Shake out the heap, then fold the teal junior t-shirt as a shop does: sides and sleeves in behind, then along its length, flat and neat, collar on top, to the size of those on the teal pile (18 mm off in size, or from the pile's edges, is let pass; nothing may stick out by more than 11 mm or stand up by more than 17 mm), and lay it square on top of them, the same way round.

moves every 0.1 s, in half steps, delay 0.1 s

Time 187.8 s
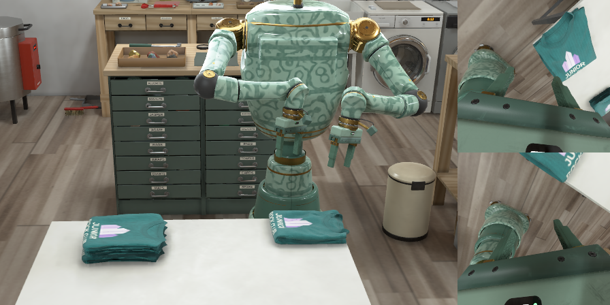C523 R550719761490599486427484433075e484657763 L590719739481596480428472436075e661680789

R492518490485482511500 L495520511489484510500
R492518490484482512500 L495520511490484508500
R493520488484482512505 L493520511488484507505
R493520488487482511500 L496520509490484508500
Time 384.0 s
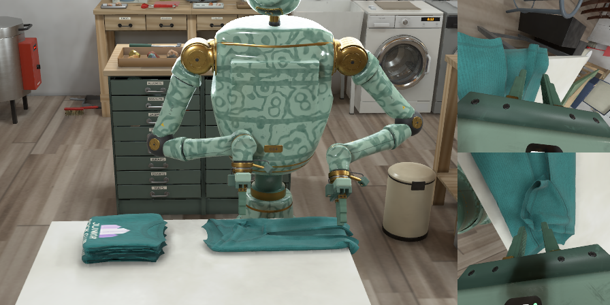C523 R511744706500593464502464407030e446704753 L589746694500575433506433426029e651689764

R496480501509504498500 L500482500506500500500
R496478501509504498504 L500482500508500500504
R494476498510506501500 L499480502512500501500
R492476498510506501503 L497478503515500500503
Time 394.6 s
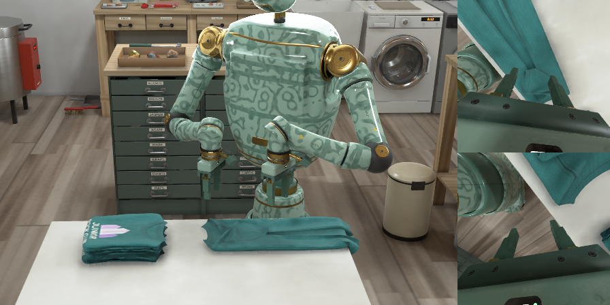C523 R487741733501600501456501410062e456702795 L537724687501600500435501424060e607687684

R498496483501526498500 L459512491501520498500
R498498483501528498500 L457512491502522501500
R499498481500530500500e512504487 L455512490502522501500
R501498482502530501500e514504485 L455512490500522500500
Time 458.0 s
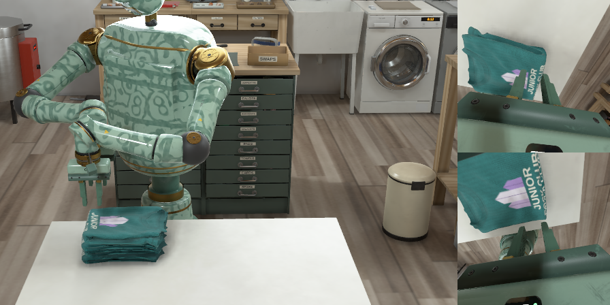C523 R403715694500600500400500493030e345665736 L405713661500600500400500494029e477669657

R500500500
hold
hold
hold
R516500502 L517500498
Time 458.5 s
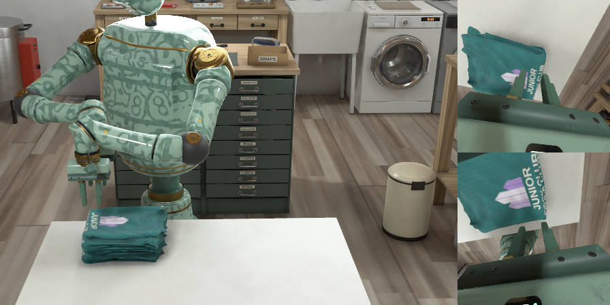C523 R403715694500600500400500493030e345665736 L405713661500600500400500494029e477669657

R534500503 L536502495
R549500502 L551504493
R555500504 L558504492
R561502505e543504476 L564504492e562506501
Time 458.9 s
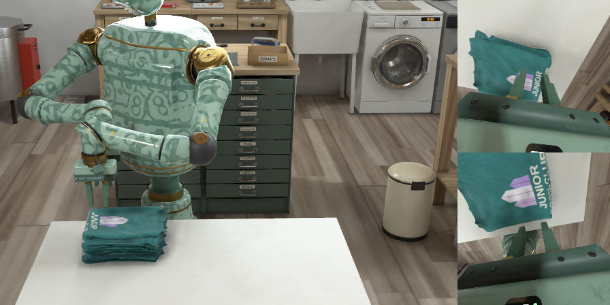C523 R409715694500600500400500493030e349665733 L411714660500600500400500494029e483670657

R563502506e550506476 L568506493
R567502505e552504476 L568506491
R567502505500500500500e552502476 L568504491
R563502506e549502480 L565504490
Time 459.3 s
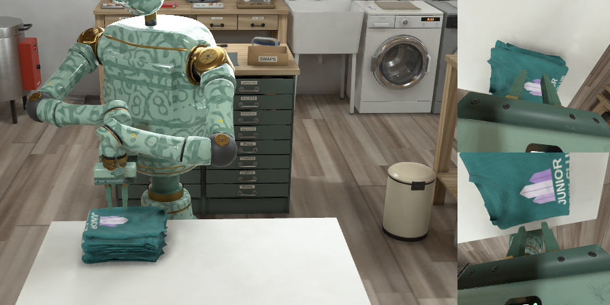C523 R422715695500600500400500493030e359665728 L425715658499600500400499494029e497670657

R556502506e546502483 L560504491
R548500504e540502488 L551504493
R538500504 L542504496
R522500502 L523502498
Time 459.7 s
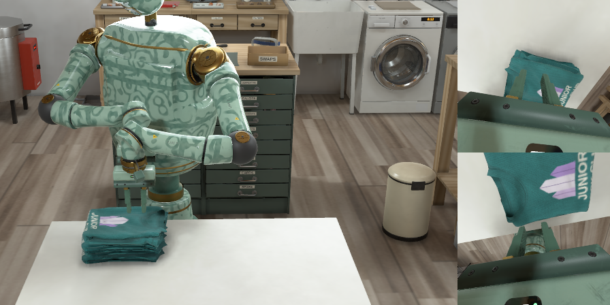C523 R434716696500600500400500494030e368665724 L438716656500600500400499494029e510669659

hold
hold
R499498502
L501500502500500500503
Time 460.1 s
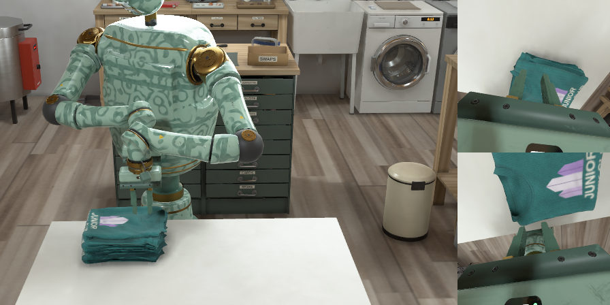C523 R437716696500600500400500493030e371666723 L440717655500600500400500494029e513669660

R504502501499494502500
R504506501498486501500 L499502502
R506508502498480501500 L499504502
R507508504498478501500 L501506504
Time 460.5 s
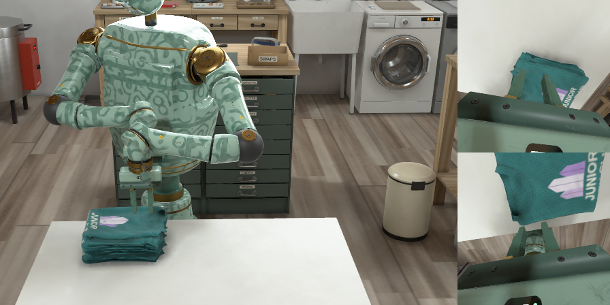C523 R437717696499600499401499487030e372666723 L441717655500600500400500494032e513669660

R509508504497476503500 L501506504
R510510503497472503500 L501508504500500500503
R510510503498470501500 L498508506
R510510503496470501500 L498508506500500500504
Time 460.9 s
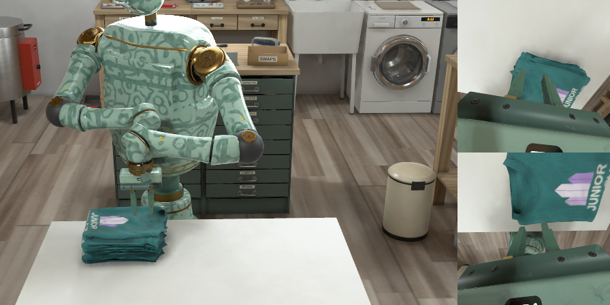C523 R439719696498600497404497471030e374668723 L441718656500600500400500494032e514670660

R512510503495470503500e513518507 L500508506
R512512503497468503500 L500508506500500500506
R512512503497466503500 L501508504
R512514503495464503500 L501508504
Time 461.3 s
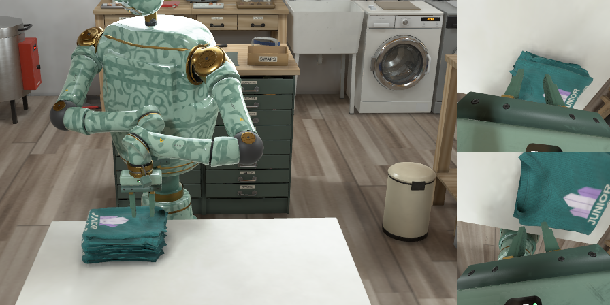C523 R442722697497600494415494447030e377671725 L441721657500600500400500494038e514671661

R514514504495464503500 L498510506
R514512504495464503497 L498510508
R514512504495464503497 L500510506
R514512504495464503500 L501508504500500500504
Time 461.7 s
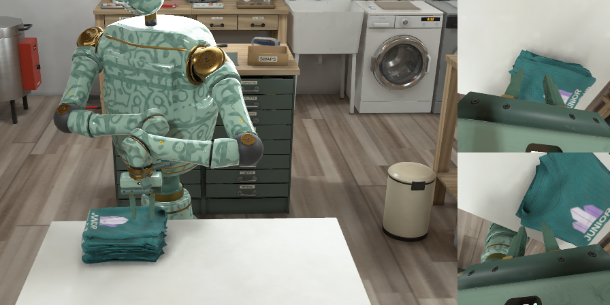C523 R444724697497599490430491429028e378673726 L441723658500600500400500494038e513672662

R514514504497464503500 L500508506
R514514504497464503500e510516509 L500510506
R512514503495464503500 L500510506
R512512503495464503500 L501508504
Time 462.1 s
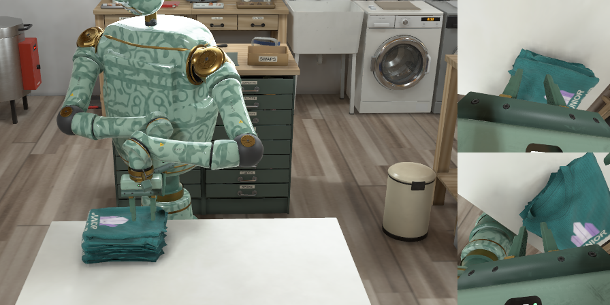C523 R447727698498599487452487413027e380676727 L441725659500600500400500494042e514673662

R513512505495466503500 L500508506
R514512504495468503500 L498508506500500500504
R512512503497468503500 L498508506
R512510503497468503500 L501508504
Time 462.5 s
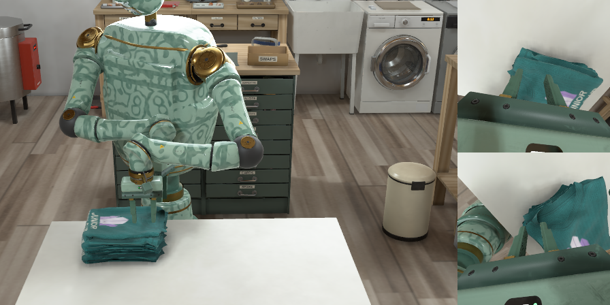C523 R450730698499599483475483405027e382678728 L441727660500600500400500494046e514674663

R512510503497470503500 L501508504
R511510505498472501500 L501506504
R510508503498476501500 L499506504
R510508503498478501500 L499506504500500500504
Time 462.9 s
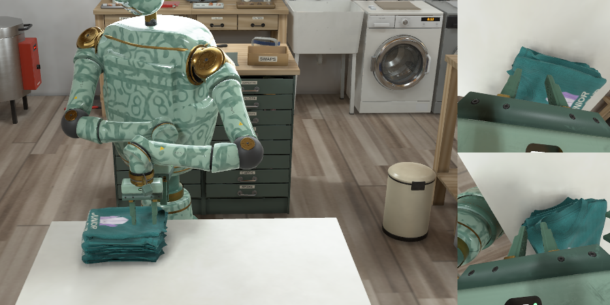C523 R452732699501598481498481402027e383679729 L441728661500600500400500494046e514675664

R508506502498480501500 L499506504
R505506503498482501500 L501504502
R503504503
hold
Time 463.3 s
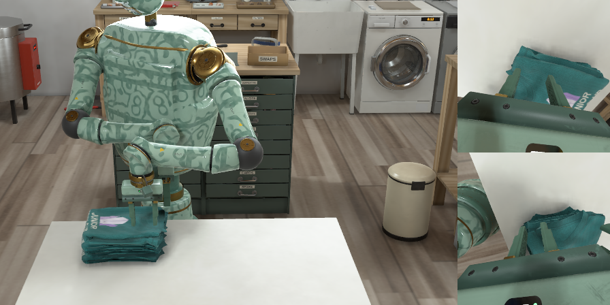C523 R454734699503598480513480403027e383679729 L441730662500600500400500494050e514676664

hold
L499500502
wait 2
R500508500 L500506500
R498518501 L500514500
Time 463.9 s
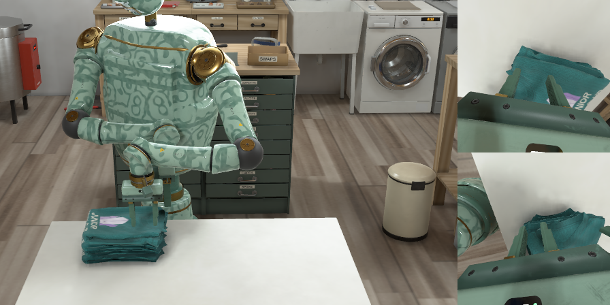C523 R454734700503598480514479403027e383679729 L441730662500600500400500494050e514676664

R497522503 L500516500
R497522503 L500514500
R499518504 L500514500
R499516502 L500512500
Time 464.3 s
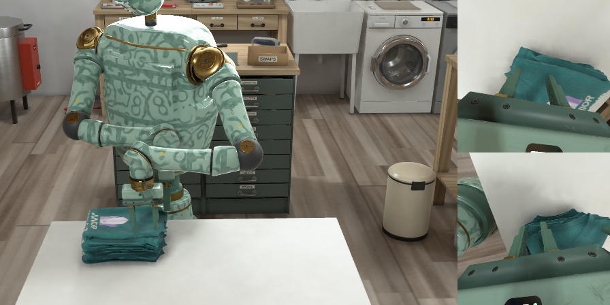C523 R453739700503598480514479403027e383681730 L441733662500600500400500494050e513677665

R500512500 L500510500
R499510502 L500510500
R499508502 L500508500
R499506502 L500506500
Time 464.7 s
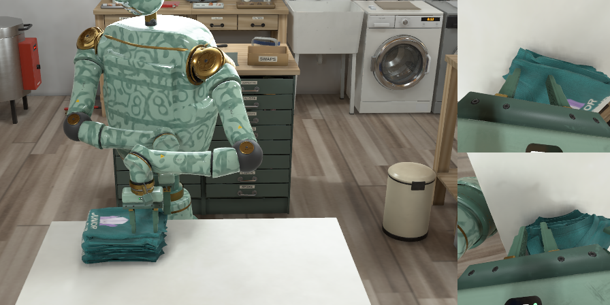C523 R453741700503598480514479403027e383682731 L441736661500600500400500494050e513678666

R500504500 L500504500
L501504502
R499502502
L500502500
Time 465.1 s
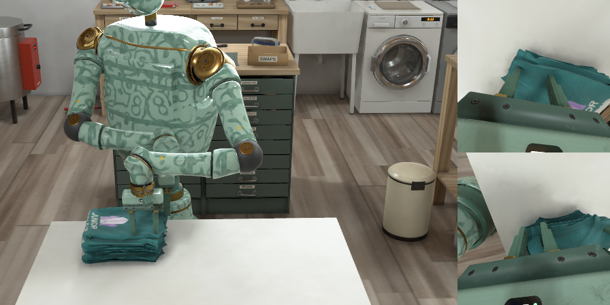C523 R453742700503598480514479403027e384682732 L441737662500600500400500494050e513679666

hold
hold
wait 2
R500500500500500500495
hold
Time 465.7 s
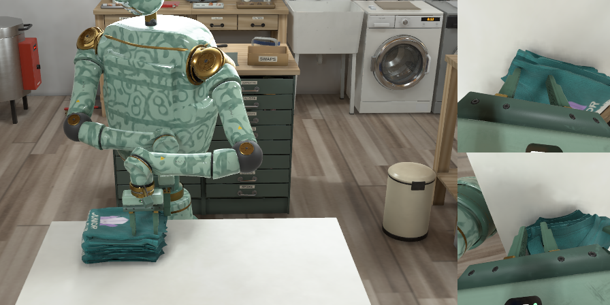C523 R453743700503598479514479403027e383682732 L441737661500600500400500494050e513679667

R500500500498500499495
R501500498
R501500498498500499495
R501500496496500499500
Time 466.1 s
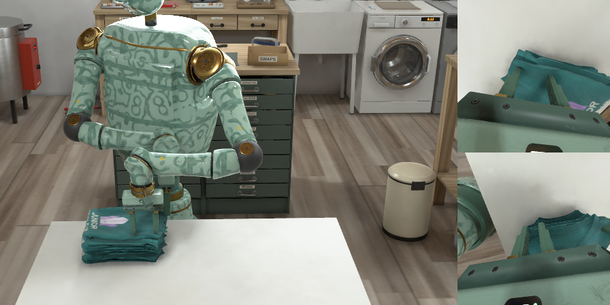C523 R453742700503598478514478403019e383682732 L441737661500600500400500494050e513679667

R502500494496500499497
R500500494496500499500
R500498494496500499497
R502498494496500499500
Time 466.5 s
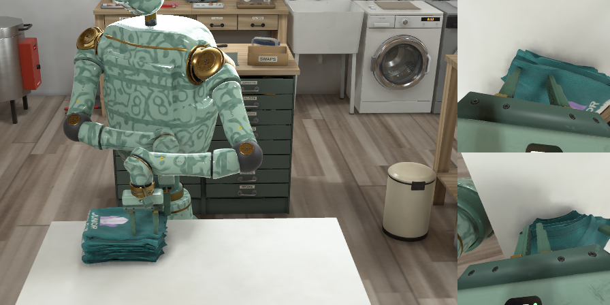C523 R454742699504597476514475404012e383682732 L441737661500600500400500494050e513679667

R501500496496500501497
R501500498
R501500498498500499504
R501500498498500499497
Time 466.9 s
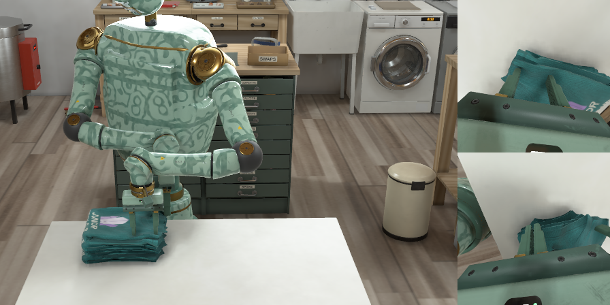C523 R454742698503596473514473405004e383682732 L441737661500600500400500494050e513679667

R500500500500500500497
hold
hold
hold
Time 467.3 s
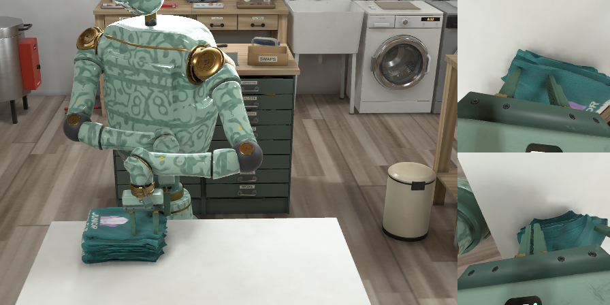C523 R454742698504596473514473405003e383682732 L441737661500600500400500494050e513679666

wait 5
R499498502
R501496502502500501500
R501494502
R503492503504500499500
R503492503504500499500
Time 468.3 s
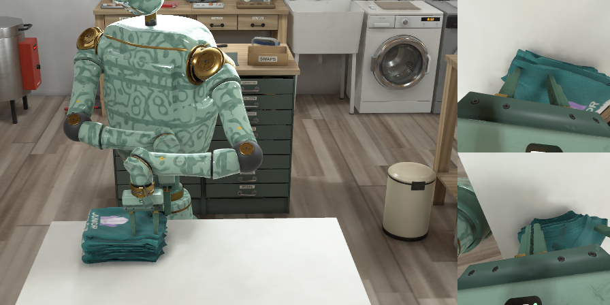C523 R454741698504596474514474405003e383682731 L441737661500600500400500494050e513679667

hold
R499498502
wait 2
R501500504502500501500 L500500500
R500500506
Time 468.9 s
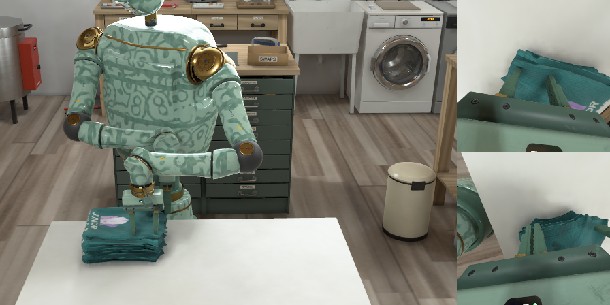C523 R454740698504597476514475404003e383682731 L441737661500600500400500494050e513679667

R500498508502500501500 L501500498
R500498508502500501500
R500500506502500501500
R500500506502500501500 L500500500
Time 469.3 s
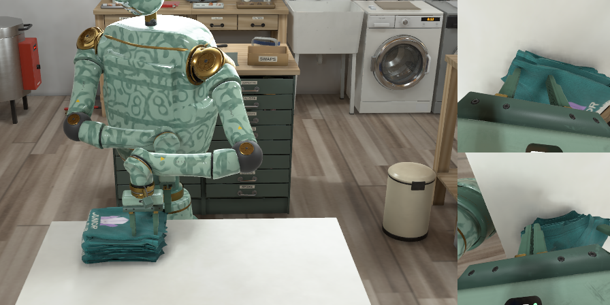C523 R454740700503597477514477404003e383682731 L441737661500600500400500494050e513679666

R498500506502500501500
R498500506502500501500 L500500500
R500498506
R501498504502500501500
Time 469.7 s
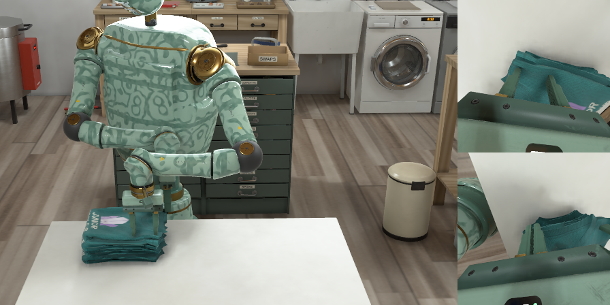C523 R454741701503598478514478403003e383682731 L441738661500600500400500494050e513679667

R501500504
L500500500
hold
hold
R499498502
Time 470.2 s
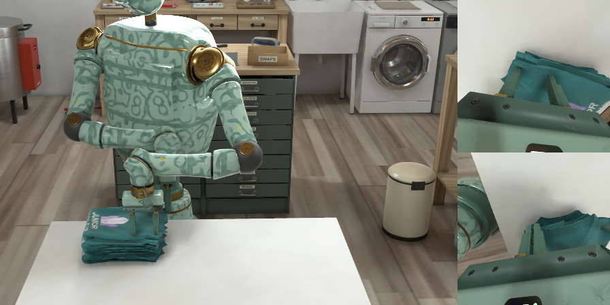C523 R454740702503598479514479403003e384682731 L441738661500600500400500494050e513679667

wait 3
L500494500
L500490500
L500488500
L500490500
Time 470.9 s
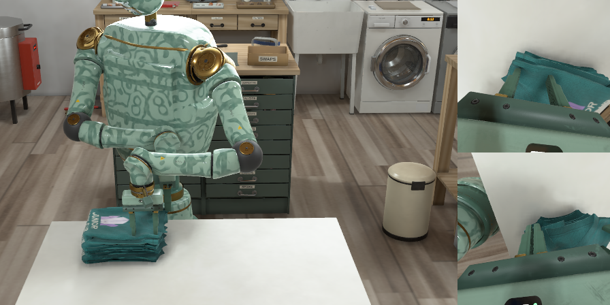C523 R454740702503598479514479403003e383682731 L441737661500600500400500494050e513679666

hold
R501500502
R499500504502500501500
R498500506
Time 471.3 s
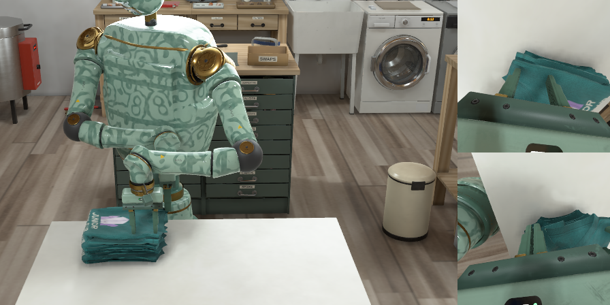C523 R454740702503598479514479403003e383682731 L441736661500600500400500494050e513678666

R498500506504500501500
R498500506
R499500504502500501500 L502498501
R499500504502500501500
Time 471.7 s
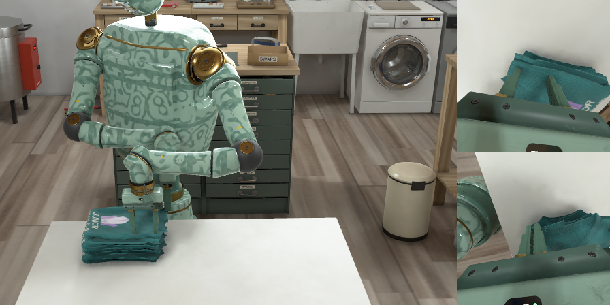C523 R454741703502598481514481403003e383682731 L441736661500600500400500494050e513678666

R499500504
R499500504502500501500
hold
hold
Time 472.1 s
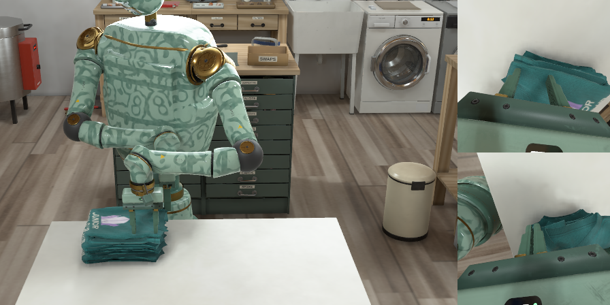C523 R454741703502598483514482403003e383682731 L441735661500600500400500494050e514678666

R502498501
hold
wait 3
R500502500
R500504500
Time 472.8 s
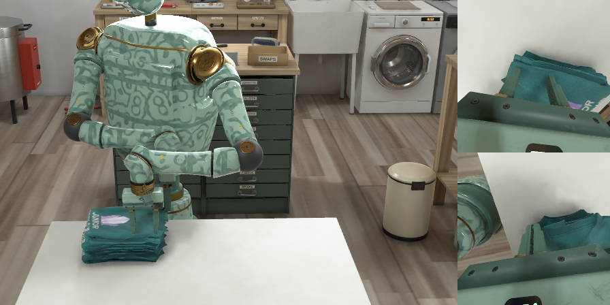C523 R454741703502598483514483403003e384682731 L441735661500600500400500494050e514678666

R499504502
R499504502500500500510
R499502502500500500505
hold
